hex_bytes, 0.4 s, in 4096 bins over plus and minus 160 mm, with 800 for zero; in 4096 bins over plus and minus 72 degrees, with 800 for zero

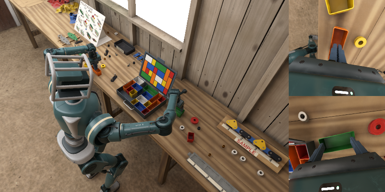R 240 1211 907, 20 96 22, 76 -1 -65, 82. L -403 1223 1322, 0 100 0, 75 0 66, 3. Base. Camera 1274, 1 77 64, 100 -1 0

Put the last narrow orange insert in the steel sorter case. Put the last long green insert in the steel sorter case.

7B88008EC800800800409800801867800800800F0F800800800
